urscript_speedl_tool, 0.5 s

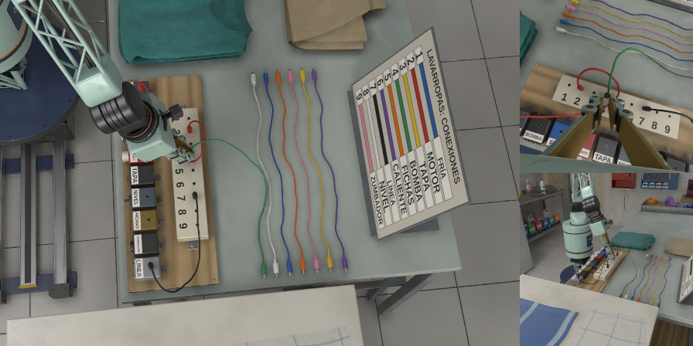R -121 1599 629, 33 94 10, 27 0 -96, 11. Base. Camera 1686, 4 94 34, 100 -4 0

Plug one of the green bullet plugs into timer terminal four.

speedl(in_tool([-0.010, 0.000, 0.028, 0.00, 0.00, 0.00]), a=5)
rq_move(255)
set_base([0.000, 0.000, 0.000])
